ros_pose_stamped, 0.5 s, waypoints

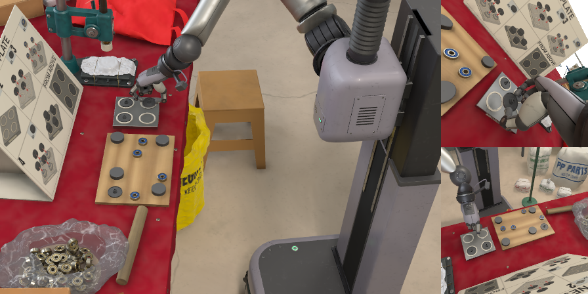R 505 -238 59, 0 1 -100, 97 -24 0, 18, tips 14 18 91, 14 59 92, 5 38 53, -8 36 46. Base. Camera 586 1229 1322, -13 -71 -70, -99 14 4
pose: {position: {x: 0.5049, y: -0.2378, z: 0.0589}, orientation: {x: -0.787, y: -0.617, z: -0.002, w: 0.002}}
gripper: {position: 0.0184}
thumb: {thumb_x: 0.0137, thumb_y: 0.0176, thumb_z: 0.0909}
index: {index_x: 0.0139, index_y: 0.0594, index_z: 0.0915}
middle: {middle_x: 0.0053, middle_y: 0.0378, middle_z: 0.0529}
ring: {ring_x: -0.0082, ring_y: 0.0360, ring_z: 0.0465}
base: {forward: 0.0000, left: 0.0000, turn_left: 0.000}

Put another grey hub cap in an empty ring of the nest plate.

pose: {position: {x: 0.5055, y: -0.2872, z: 0.0392}, orientation: {x: -0.827, y: -0.562, z: -0.002, w: -0.001}}
gripper: {position: 0.0031}
thumb: {thumb_x: 0.0138, thumb_y: 0.0236, thumb_z: 0.0887}
index: {index_x: 0.0149, index_y: 0.0516, index_z: 0.0886}
middle: {middle_x: 0.0053, middle_y: 0.0378, middle_z: 0.0528}
ring: {ring_x: -0.0082, ring_y: 0.0356, ring_z: 0.0468}
base: {forward: -0.0001, left: -0.0004, turn_left: 0.000}
